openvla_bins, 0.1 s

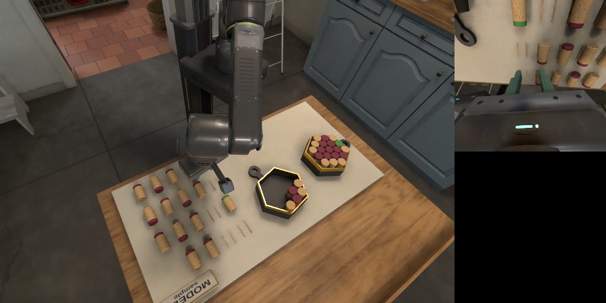R -64 50 637, -12 35 93, -79 53 -30, 36. Base. Camera 632, 4 -56 -83

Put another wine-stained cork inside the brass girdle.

121 128 130 136 122 138 84 128 128 128
